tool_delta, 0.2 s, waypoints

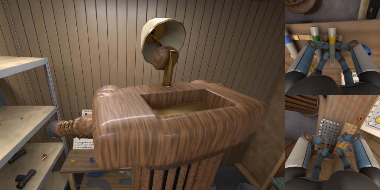R 247 730 1066, 0 100 0, 40 0 92, 50, tips 0 -35 179, 35 0 179, 0 35 179, -35 0 179. L -316 1097 945, 0 100 0, -67 0 -74, 30, tips 0 24 179, 26 -1 179, 1 -26 178, -25 0 178. Base. Camera 1127, 2 39 92, 100 -5 0

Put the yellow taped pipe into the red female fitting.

R500500500500500500499t500499500i500500500m500500500r500500500 L500500470500500500485t500494497i492502496m499508496r507498497 B500500500
